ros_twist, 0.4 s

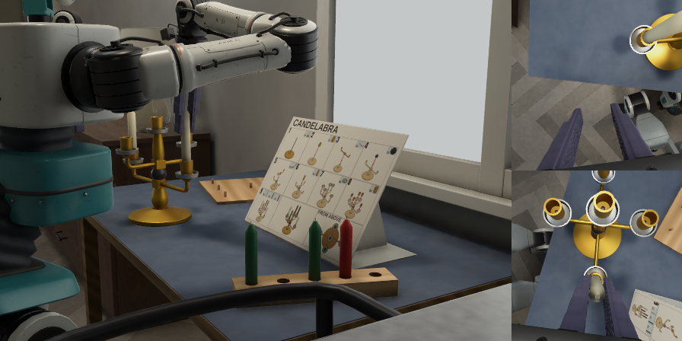R 384 -55 239, 6 19 -98, 96 -27 0, 19. L 347 302 218, 0 0 -100, -15 -99 0, 44. Base. Camera -581 -980 401, 78 59 -19, 60 -80 0

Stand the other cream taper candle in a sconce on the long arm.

right_twist: {linear: {x: 0.001, y: 0.001, z: -0.025}, angular: {x: 0.00, y: 0.00, z: 0.00}}
right_gripper: {position: 0.000}
left_twist: {linear: {x: 0.000, y: 0.000, z: 0.000}, angular: {x: 0.00, y: 0.00, z: 0.00}}
left_gripper: {position: 0.044}
cmd_vel: {linear: {x: 0.000, y: 0.000}, angular: {z: 0.000}}
